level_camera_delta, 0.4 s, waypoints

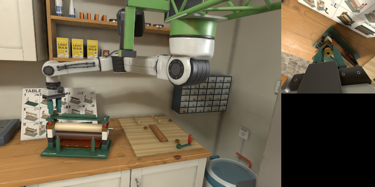R -429 330 874, 0 100 0, 56 0 83, 31. Base. Camera 1423, 1 23 97, 100 -6 0

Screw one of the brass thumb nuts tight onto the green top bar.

R500499499500395500500 B500500500
